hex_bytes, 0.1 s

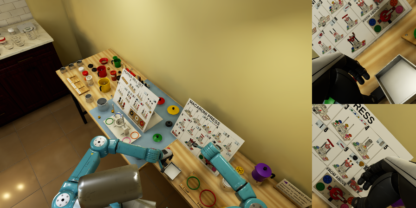R 320 1024 520, 0 100 0, 76 0 65, 27, tips 15 26 125, 24 68 126, 6 68 126. L 58 1143 546, 0 100 0, -71 0 -70, 36, tips 15 -22 125, 24 -72 126, 6 -72 125. Base. Camera 1199, 0 75 67, 100 0 0

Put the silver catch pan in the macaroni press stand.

800800800800800800B768008008008008008008008008007FB81F875800800800AB37FE7D67FF8018338008008297FF800800800
